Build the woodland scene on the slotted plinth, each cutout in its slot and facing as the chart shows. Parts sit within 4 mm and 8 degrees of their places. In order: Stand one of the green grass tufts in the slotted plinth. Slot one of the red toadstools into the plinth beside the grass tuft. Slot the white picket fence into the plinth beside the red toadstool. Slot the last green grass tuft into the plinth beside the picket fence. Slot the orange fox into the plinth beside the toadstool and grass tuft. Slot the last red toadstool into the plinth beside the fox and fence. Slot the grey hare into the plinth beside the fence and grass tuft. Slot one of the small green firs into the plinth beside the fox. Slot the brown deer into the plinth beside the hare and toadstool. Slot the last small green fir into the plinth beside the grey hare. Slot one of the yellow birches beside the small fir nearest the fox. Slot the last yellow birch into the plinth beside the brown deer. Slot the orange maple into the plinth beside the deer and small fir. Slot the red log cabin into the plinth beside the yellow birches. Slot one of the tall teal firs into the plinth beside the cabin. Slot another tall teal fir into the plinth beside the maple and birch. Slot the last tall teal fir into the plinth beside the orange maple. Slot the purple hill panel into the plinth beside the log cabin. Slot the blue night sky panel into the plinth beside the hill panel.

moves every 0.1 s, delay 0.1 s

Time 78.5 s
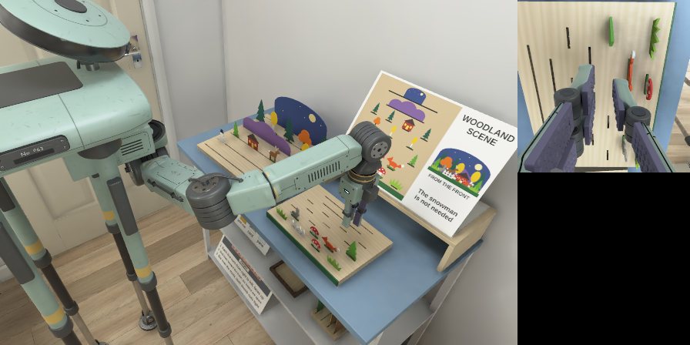C540 R565673410500600500418500442019e481635385

R477487550500499501500
R477490550
R477492551501498501500
R477495551
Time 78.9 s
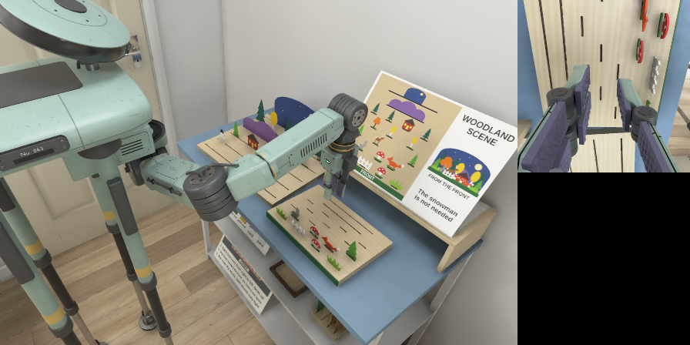C540 R556667431500600499419500441024e481630387

R477497551501498500500
R476499553
R476500551e510490515
R476501551500498501500e512489519
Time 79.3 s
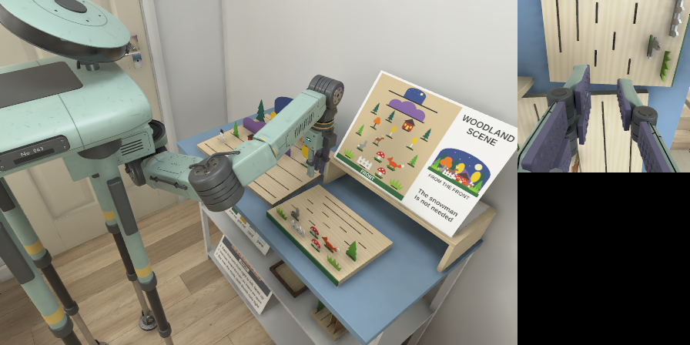C540 R546666455501600500420500439024e485626393

R477502551
R477505552
R477507552501499500500
R477509550501498500500
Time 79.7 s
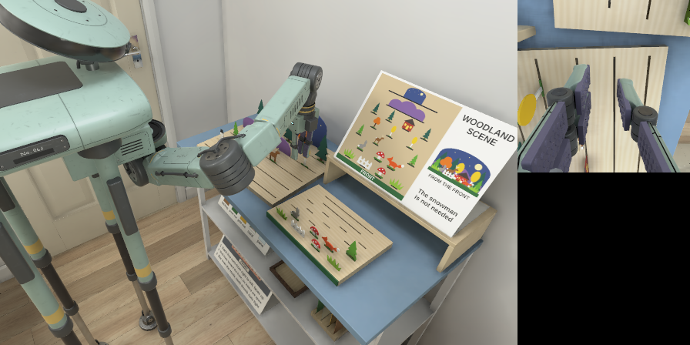C540 R538667474500600499422500438024e490623400

R477511549e523510527
R478515548501499500500e524514528
R480518546501499500500
R482518539
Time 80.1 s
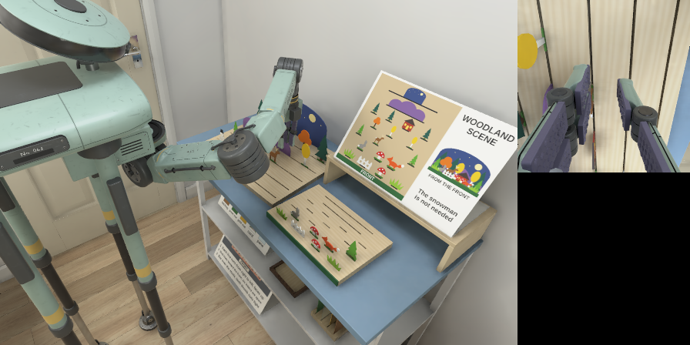C540 R528673497500600500423500436024e501626414

R486516530
R491515519
R496512509
R499507503
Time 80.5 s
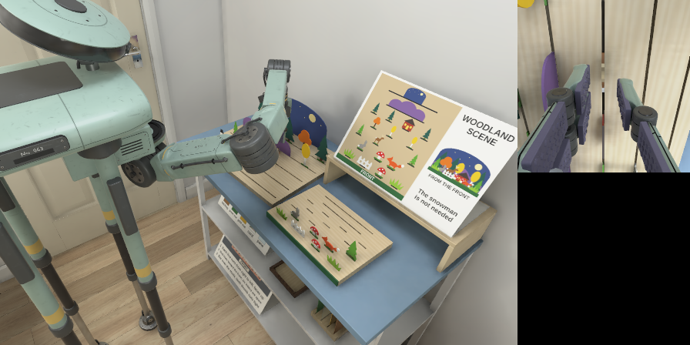C540 R523678508500600500423500436024e504626420

hold
R500500500
hold
R500501500
R499506500
